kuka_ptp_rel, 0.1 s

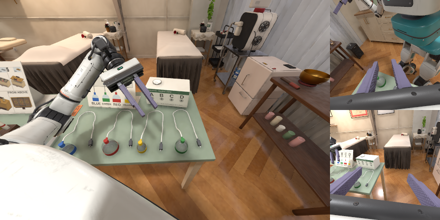R joints -12 53 71 121 -59 89 -9, 344 -374 1154, 70 66 -28, 62 -75 -23, 128. L joints 40 51 -12 103 -52 107 -70, 348 195 1037, -31 -81 -50, -87 45 -20, 37. Torso joints 311. Base. Head 26 45. Camera 144 35 1283, 64 31 -70, 44 -90 0

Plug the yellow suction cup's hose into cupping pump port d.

R: PTP_REL {A1 -0.02, A2 -0.08, A3 0.00, A4 0.04, A5 -0.02, A6 0.01, A7 -0.04}
L: PTP_REL {A1 1.91, A2 0.49, A3 -5.45, A4 -2.25, A5 -0.78, A6 0.60, A7 -4.64}
